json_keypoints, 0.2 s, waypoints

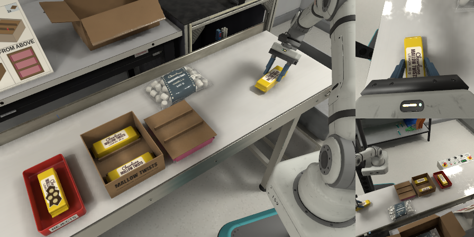R -100 -535 39, 52 26 -81, 45 -89 0, 51. Base. Camera 485 198 784, -15 -64 -75, -96 28 -5
{"arm": {"points": [-161.9, -566.4, 137.0, -115.6, -503.0, 39.5, -83.6, -566.9, 39.3]}, "base": [0.0, 0.0, 0.000]}

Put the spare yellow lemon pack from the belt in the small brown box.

{"arm": {"points": [-157.9, -565.8, 179.0, -110.9, -504.2, 81.3, -80.7, -564.6, 81.1]}, "base": [0.0, 0.0, 0.001]}
